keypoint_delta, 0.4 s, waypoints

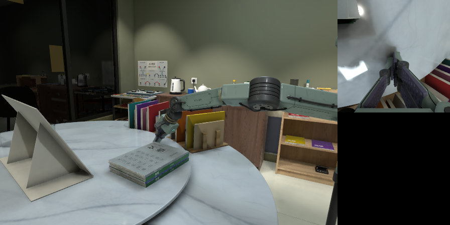R -50 361 1026, -41 83 38, -60 -56 57, 0. Base. Camera 379, 0 21 98, 100 -1 0

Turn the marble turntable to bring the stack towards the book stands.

R484504527500500501500500501 B500500500
